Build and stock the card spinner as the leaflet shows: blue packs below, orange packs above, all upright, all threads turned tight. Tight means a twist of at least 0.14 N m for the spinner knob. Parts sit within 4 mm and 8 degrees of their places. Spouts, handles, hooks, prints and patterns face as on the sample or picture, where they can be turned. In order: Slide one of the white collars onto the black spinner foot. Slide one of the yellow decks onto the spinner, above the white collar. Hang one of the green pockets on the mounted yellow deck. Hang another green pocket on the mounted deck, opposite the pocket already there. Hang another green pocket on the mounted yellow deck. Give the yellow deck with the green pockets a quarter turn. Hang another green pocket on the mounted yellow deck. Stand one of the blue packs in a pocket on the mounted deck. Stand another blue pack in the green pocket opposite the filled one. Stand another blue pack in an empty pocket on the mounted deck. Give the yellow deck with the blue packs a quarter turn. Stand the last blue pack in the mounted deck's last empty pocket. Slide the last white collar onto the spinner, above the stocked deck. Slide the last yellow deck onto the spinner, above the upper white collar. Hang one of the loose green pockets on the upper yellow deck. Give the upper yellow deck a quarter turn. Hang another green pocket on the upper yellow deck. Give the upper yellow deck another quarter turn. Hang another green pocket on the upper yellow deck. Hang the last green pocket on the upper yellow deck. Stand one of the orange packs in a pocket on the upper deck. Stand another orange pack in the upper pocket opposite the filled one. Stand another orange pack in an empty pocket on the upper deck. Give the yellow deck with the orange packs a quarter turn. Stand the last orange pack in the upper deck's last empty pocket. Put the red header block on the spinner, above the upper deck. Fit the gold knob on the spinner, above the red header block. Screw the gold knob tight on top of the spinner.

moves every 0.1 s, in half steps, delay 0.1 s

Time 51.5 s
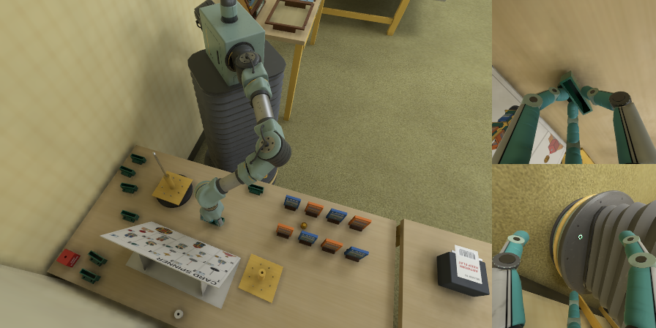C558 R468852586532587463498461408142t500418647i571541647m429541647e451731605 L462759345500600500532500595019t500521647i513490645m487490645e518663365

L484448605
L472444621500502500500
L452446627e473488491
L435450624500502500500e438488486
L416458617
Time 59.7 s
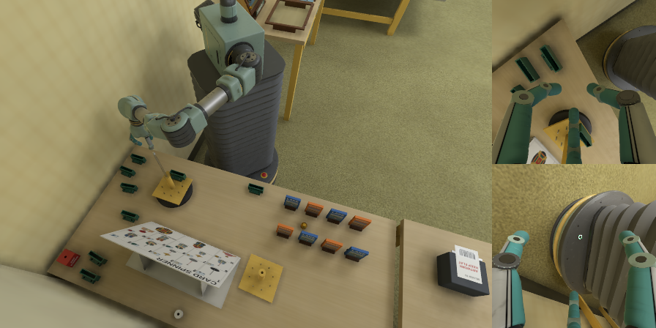C558 R468852587532587462498461408142t500418647i571541647m429541647e451731606 L381734426491600503534501594045t500531647i526485647m474485647e442661383

B506524500
B510538501
B512545501
B511541501
B507528500
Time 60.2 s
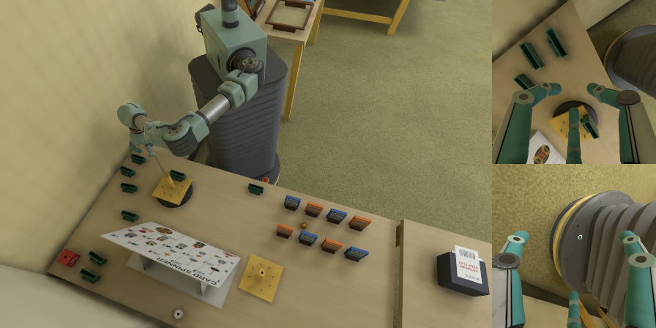C558 R470852573532587462498461408142t500418647i571541647m429541647e453731593 L384734412491600503534501594045t500531647i526485647m474485647e445661369

hold
hold
hold
L501498503
hold
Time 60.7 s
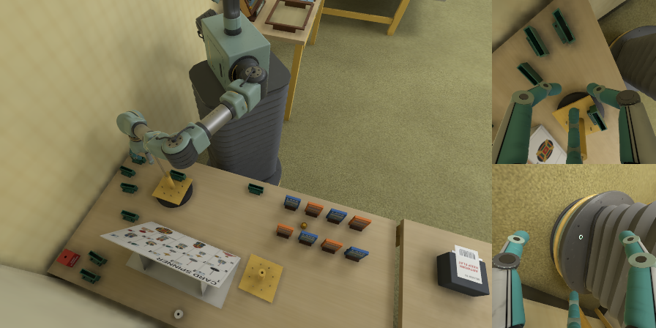C558 R472853567532587462498461408142t500418647i571541647m429541647e455731586 L385734407491600502534501594045t500531647i526485647m474485647e446661363

hold
hold
hold
hold
hold
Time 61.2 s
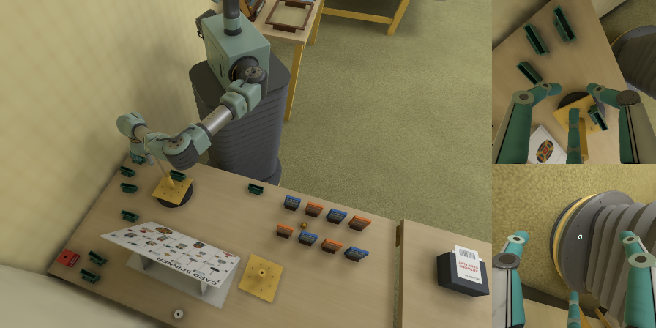C558 R472852566532587463498461408142t500418647i571541647m429541647e455731585 L386735405491600503534500594045t500531647i526485647m474485647e446661363

hold
L486508520501500503500
L467518543502500504500
L443532564503500507500
L429536567503500507500
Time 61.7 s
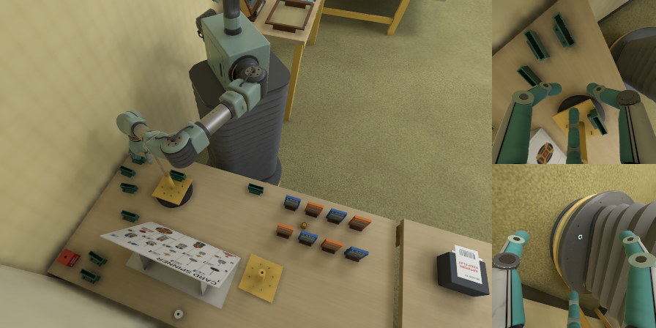C558 R472852566532587463498461408142t500418647i571541647m429541647e455731585 L383736409490599503534501594045t500531647i526485647m474485647e443662365

L424540560
L424536548
L435534534
L450532526
L473530514
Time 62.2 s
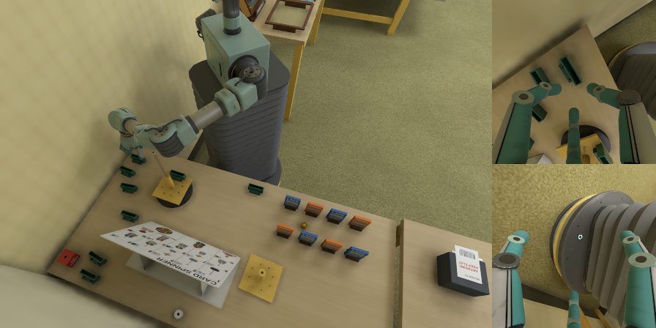C558 R472852566532587462498461408142t500418647i571541647m429541647e455731585 L366745422487599504534500594045t500531647i526485647m474485647e430670381

L490526505
L501516498
hold
hold
hold
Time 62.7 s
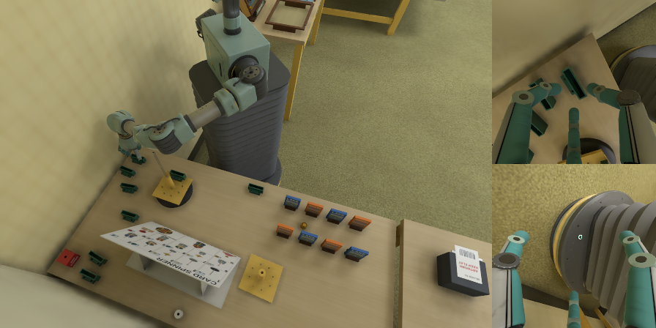C558 R472852566532587462498461408142t500418647i571541647m429541647e455731585 L362751423487599504534500594045t500531647i526485647m474485647e428673385

L504512498502498501500
L506526494502496501500
L507540492
L505542496
L504538498
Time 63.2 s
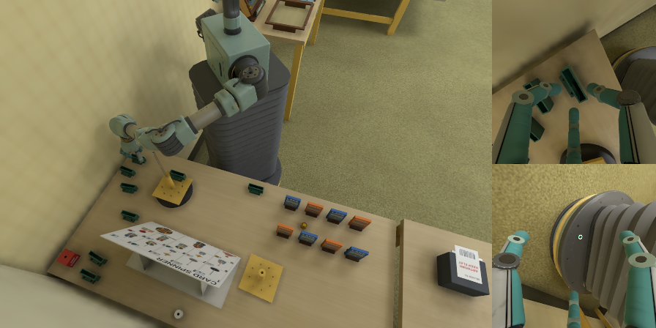C558 R472852566532587463498461408142t500418647i571541647m429541647e455731585 L363757422487599505532500595045t500531647i526485647m474485647e429678385

L502528501
L503514499
hold
L503500499
hold
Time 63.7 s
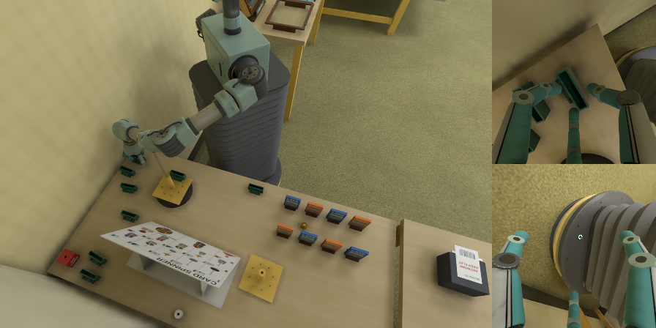C558 R472852566532587462498461408142t500418647i571541647m429541647e455731585 L363761423487599505532500595045t500531647i526485647m474485647e429680386

hold
Lt500495500i496502500m503502500
Lt500487500i489506500m510506500
Lm510506500
Lt500496499i496503499m504502499
Lt500495497i493505496m507504496
Lt500493496i493505496m507505496
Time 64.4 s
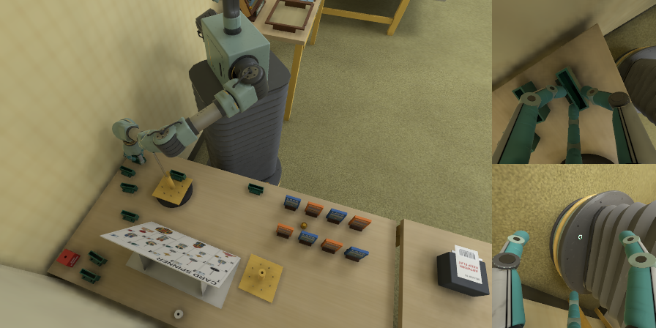C558 R472852566532587462498461408142t500418647i571541647m429541647e455731585 L363761423487599505532500595027t500522647i518489647m481489646e429680387

hold
Li496504498m503504499
Lt500493498i498505499
Lm501505500
hold
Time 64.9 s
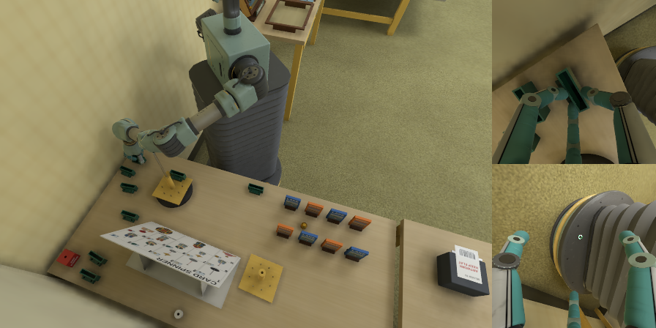C558 R472852566532587462498461408142t500418647i571541647m429541647e455731585 L363761423487599505532500595022t500521646i515490645m485490645e429680387

hold
L505480496500492500500
L508462491501482498500
L512444479503458495500i499506498m501505498
L518440471508438491500
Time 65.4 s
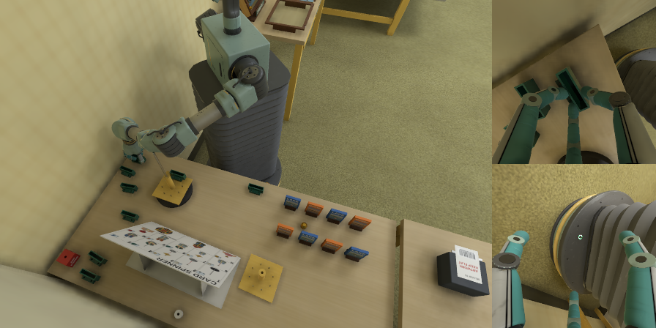C558 R472852566532587462498461408142t500418647i571541647m429541647e455731585 L363758422487599504528500596022t500521647i515490646m485490646e429679385

L522438464509420489500
L523436462507414488500t500493497i495503498m504503498e518478471
L529438456504412489500
L533440452504412489500
L541446440503414490500
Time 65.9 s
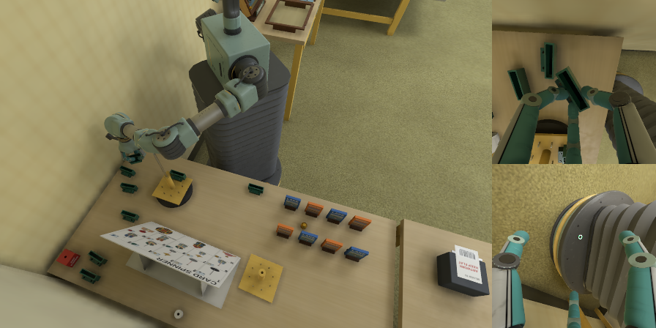C558 R472852566532587462498461408142t500418647i571541647m429541647e455731585 L367745414492600503470494595021t500521647i514490645m485490645e432673378

L548452431503416490500
L557464425502416489500
L559474421501414491500
L558488423499412490500
L554500425499412490500
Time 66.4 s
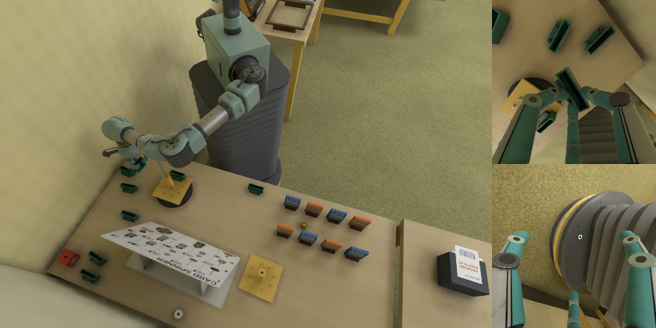C558 R472852566532587462498461408142t500418647i571541647m429541647e455731585 L378735399498600502416497554020t500521646i513490645m486490645e442668367

L551508430496410491500i498505498m503504498
L546510435496410491500
L545514441493408491500
L542514446493410491500
L542514450492410493500e533528485
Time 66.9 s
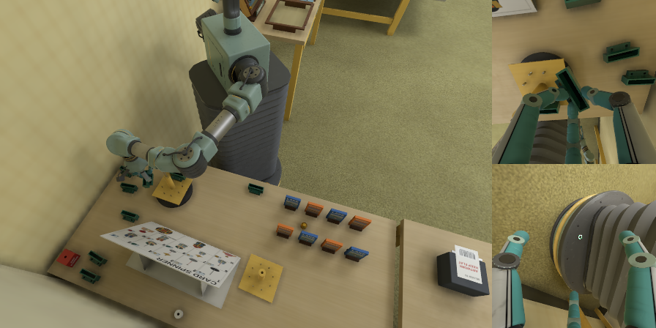C558 R472852566532587462498461408142t500418647i571541647m429541647e455731585 L390737383505600501401505486020t500521646i513490645m486490645e453670359

L541514455491410492500e532526486
L539514458491410492500
L537514462488412493500
L536514463488416493500
L531514467489426496500
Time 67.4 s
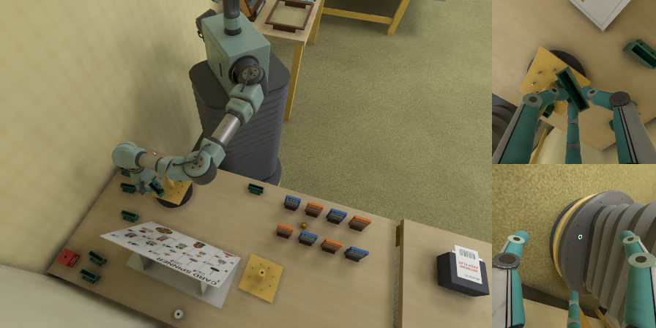C558 R472852566532587463498461408142t500418647i571541647m429541647e455731586 L399741372511599499435506424020t500521646i513490645m486490645e460676355

L522518478493450496500
L511520490
L504514498498494499500
hold
hold
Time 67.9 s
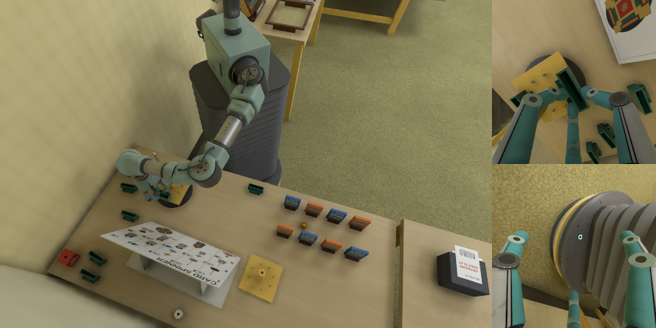C558 R472852566532587463498461408142t500418647i571541647m429541647e455731586 L403746368514599498466503406020t500521646i513490645m486490645e463679355

hold
hold
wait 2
L499496502
hold
hold
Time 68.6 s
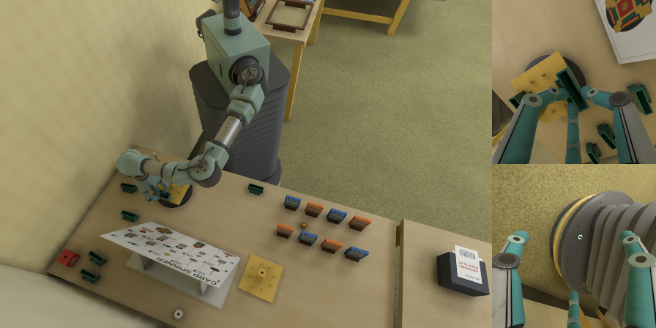C558 R472852566532587463498461408142t500418647i571541647m429541647e455731586 L403745368514599498466503406020t500521646i513490645m486490645e463679355

Li497504498
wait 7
L503498502
L505500503
L507502504
L507504504
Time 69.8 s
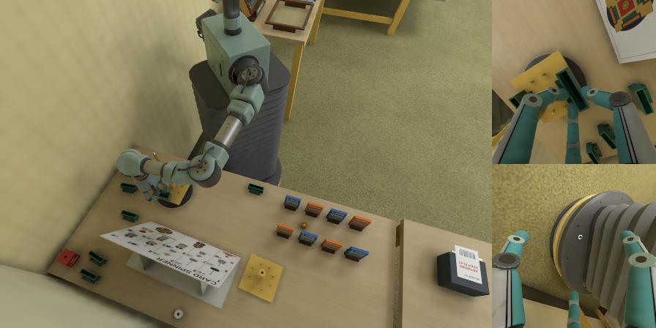C558 R472852566532587463498461408142t500418647i571541647m429541647e455731586 L403746368514599498466503406020t500521646i513490645m486490645e463679355

L506504506
L508504507
L506504506
L505506503
L503508502
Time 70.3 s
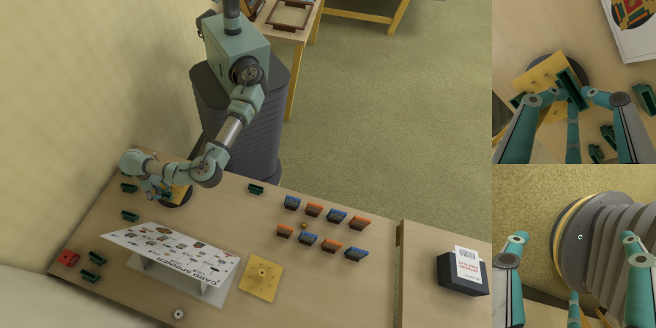C558 R472852566532587463498461408142t500418647i571541647m429541647e455731586 L404748369514599498466503406020t500521646i513490645m486490645e464680355

L502510501
L502510501
L502510501
L502510501
L502510501
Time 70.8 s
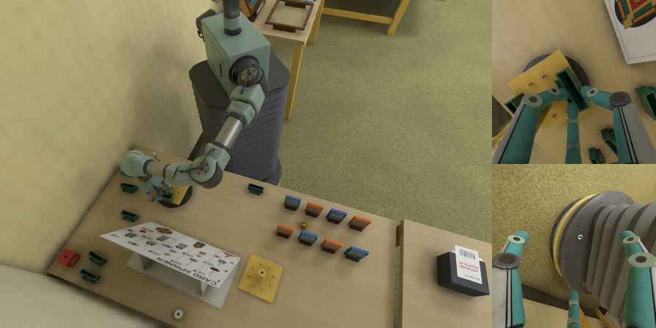C558 R472852566532587463498461408142t500418647i571541647m429541647e455731586 L404750369514599498466503406020t500521646i513490645m486490645e464682355

L502508501
L502504501
hold
L503496499
hold
hold
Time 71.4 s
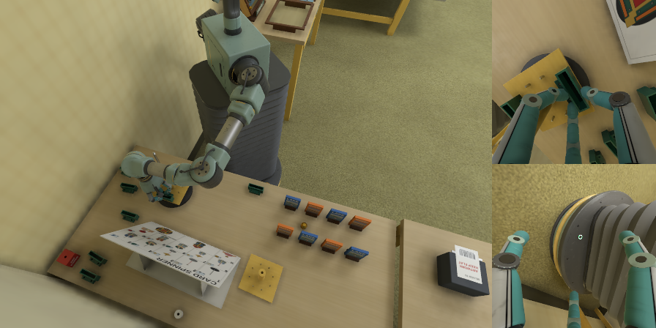C558 R472852566532587463498461408142t500418647i571541647m429541647e455731586 L404751369514599498466503406020t500521646i513490645m486490645e464683356

L502498501
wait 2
Lt500497499i499502499m501502499
Lt500499500i499500500m500501500
Lt500501500i501499500m499499500
Lt500503500i503499500m497499500
